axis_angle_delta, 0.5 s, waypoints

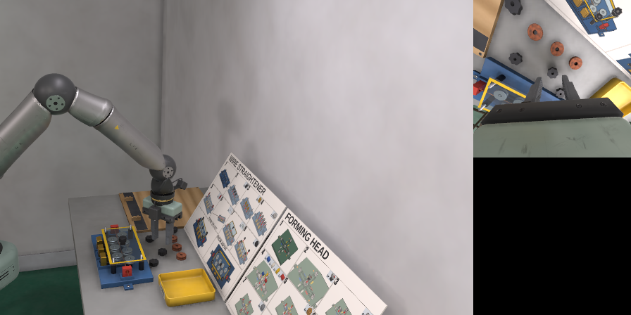R 323 -435 51, 1 0 -100, -22 -97 0, 40. Base. Camera -945 -993 807, 91 25 -33, 29 -96 7

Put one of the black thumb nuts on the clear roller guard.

position: 0.1 -0.2 -4.4; rotation: 0.10 0.20 0.97 3.7
base: 0.0 0.0 0.0
